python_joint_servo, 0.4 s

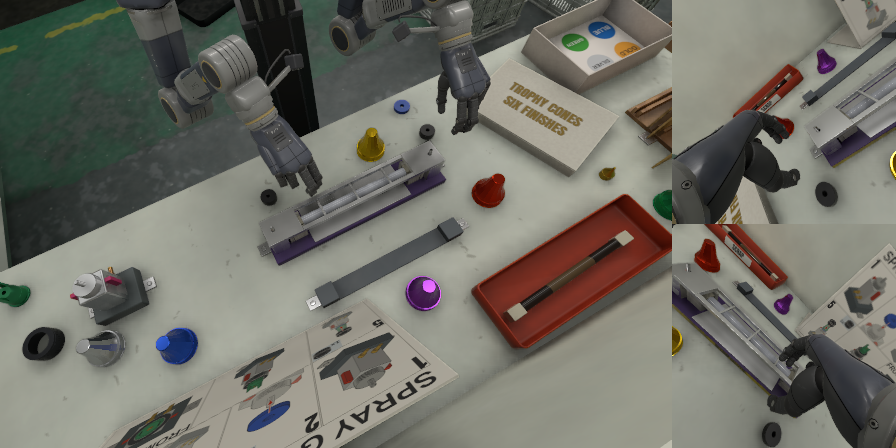R joints 24 15 -53 121 6 -91 13, 411 -52 117, 2 2 -100, 93 37 2, 55, tips 15 11 124, 24 82 125, 7 81 125, -10 40 66, -21 39 59. L joints 47 -6 -20 132 13 -86 -18, 380 285 118, 11 0 -99, -99 -10 -11, 50, tips 15 -14 124, 23 -79 125, 7 -79 125, -10 -40 66, -21 -39 60. Torso joints 703. Base. Camera 785 -64 697, -40 7 -92, 30 95 -5
right.servo_j([0.416, 0.263, -0.918, 2.104, 0.110, -1.596, 0.220])
right.gripper.move(0.055)
right.move_thumb(0.015, 0.011, 0.124)
right.move_index(0.024, 0.082, 0.125)
right.move_middle(0.007, 0.081, 0.125)
right.move_ring(-0.010, 0.040, 0.066)
right.move_little(-0.021, 0.039, 0.059)
left.servo_j([0.816, -0.097, -0.345, 2.310, 0.235, -1.505, -0.306])
left.gripper.move(0.050)
left.move_thumb(0.015, -0.014, 0.124)
left.move_index(0.023, -0.079, 0.125)
left.move_middle(0.007, -0.079, 0.125)
left.move_ring(-0.010, -0.040, 0.066)
left.move_little(-0.021, -0.039, 0.060)
torso.move(0.703)
base.move(0.000, 0.000, 0.000)

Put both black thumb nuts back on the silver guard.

right.servo_j([0.740, -0.033, -0.786, 2.181, 0.288, -1.577, -0.433])
right.gripper.move(0.040)
right.move_thumb(0.016, 0.019, 0.124)
right.move_index(0.024, 0.078, 0.125)
right.move_middle(0.007, 0.077, 0.125)
right.move_ring(-0.010, 0.041, 0.065)
right.move_little(-0.021, 0.039, 0.058)
left.servo_j([0.869, -0.339, -0.361, 2.358, 0.117, -1.433, -0.370])
left.move_middle(0.007, -0.080, 0.126)
